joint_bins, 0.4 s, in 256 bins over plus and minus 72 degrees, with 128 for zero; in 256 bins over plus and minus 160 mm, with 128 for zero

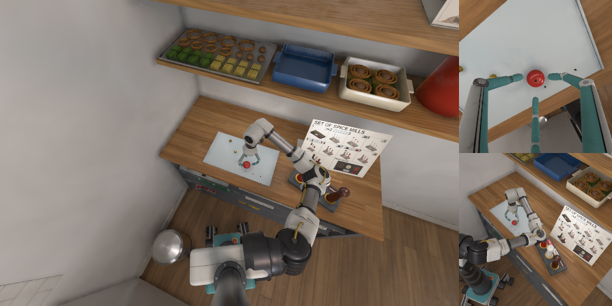R joints 65 42 -56 98 -108 107 47, 516 -166 68, 0 0 -100, -100 -1 0, 64, tips 0 -38 200, 33 19 200, -33 19 200. Torso joints 361. Base. Camera 70 -14 1009, 48 -4 -88, -10 -100 0

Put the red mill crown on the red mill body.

127 129 122 127 127 121 128 90 128 128 128 127 127 128 128 128 128 129 128 128 128
